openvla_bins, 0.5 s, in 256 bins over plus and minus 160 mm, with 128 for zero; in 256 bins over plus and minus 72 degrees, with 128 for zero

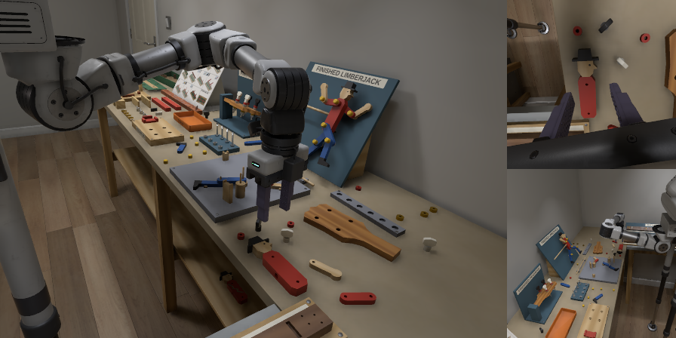R 39 75 618, -5 90 42, 73 -26 64, 49. Base. Camera 440, 5 -90 -43

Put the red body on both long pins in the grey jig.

138 183 119 127 142 134 115 128 128 128
